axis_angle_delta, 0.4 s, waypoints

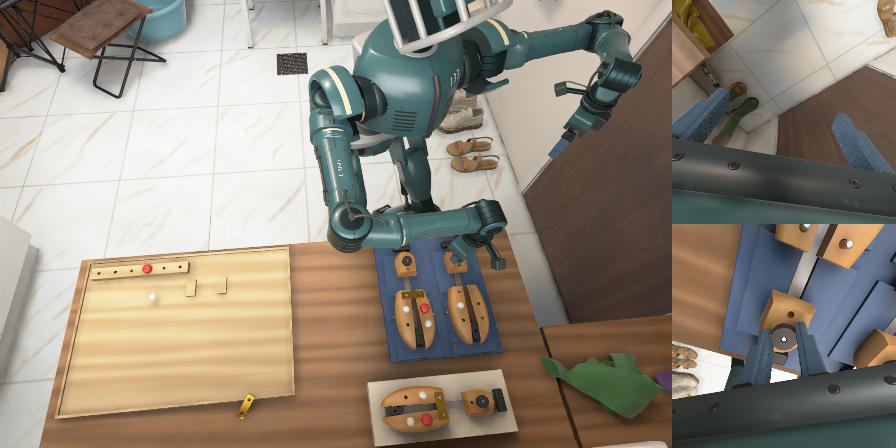R 441 -37 832, 0 0 -100, 24 -97 0, 25. L 317 322 981, -1 0 -100, -39 92 0, 110. Base. Camera 653 -509 1756, -41 21 -89, 43 90 2

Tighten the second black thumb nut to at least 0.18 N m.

right position: -0.1 0.1 0.0; rotation: 0.00 0.00 -1.00 53.8; gripper: 1.3
left position: 0.0 0.0 0.0; rotation: 0.08 -0.06 -0.99 0.5
base: 0.0 0.0 0.0
